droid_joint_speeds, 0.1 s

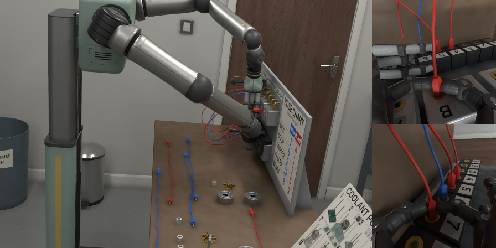R joints 62 12 -100 49 -11 30 52, 648 114 85, 16 86 -47, 0 48 88, 7, tips 0 -17 129, 23 78 145, 0 8 130, -23 77 145. L joints 104 4 -129 67 -69 15 51, 648 144 214, 12 25 -96, 17 95 27, 8, tips 0 17 126, 23 -87 141, 0 -9 128, -23 -78 145. Torso joints 888. Base. Camera 235 -1805 818, 7 94 -34, 100 -4 9

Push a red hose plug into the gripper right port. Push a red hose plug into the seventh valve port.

[-0.02, 0.18, 0.04, 0.42, 0.01, -0.26, -0.02, 1.00, 0.000, -0.049, 0.045, 0.000, 0.000, 0.000, 0.000, 0.049, 0.049, 0.000, 0.000, 0.000, 0.07, 0.15, 0.09, 0.36, -0.02, -0.15, 0.17, 1.00, 0.000, 0.039, 0.022, 0.000, 0.010, 0.005, 0.000, -0.040, 0.048, 0.000, 0.000, 0.000, 0.000, 0.004, 0.000, -0.01]
